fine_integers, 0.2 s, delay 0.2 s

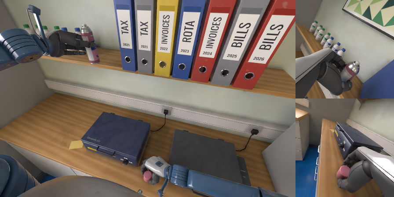R 426 169 33, -14 23 -96, 47 87 14, 48, tips 22 30 177, 31 99 179, 5 99 178, -17 91 173, -39 95 155. L 627 579 734, 84 -44 -32, -46 -89 -1, 45, tips 21 -27 177, 29 -92 178, 6 -94 177, -18 -92 172, -39 -90 155. Head 24 39. Camera 134 40 923, 71 31 -63, 41 -91 0
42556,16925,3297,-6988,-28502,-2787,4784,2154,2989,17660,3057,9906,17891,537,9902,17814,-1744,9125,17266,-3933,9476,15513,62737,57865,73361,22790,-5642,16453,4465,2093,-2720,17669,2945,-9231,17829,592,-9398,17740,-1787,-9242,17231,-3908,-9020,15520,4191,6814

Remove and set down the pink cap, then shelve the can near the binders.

42549,16904,4538,-6983,-28496,-2807,6654,2147,2135,17630,2965,11112,17792,534,11102,17734,-1745,10678,17267,-3934,11126,15514,69262,58660,73436,22802,-5596,16501,2958,2087,-6515,16670,2877,-7231,17224,594,-8368,17421,-1721,-8618,17028,-3906,-9017,15522,4185,6811
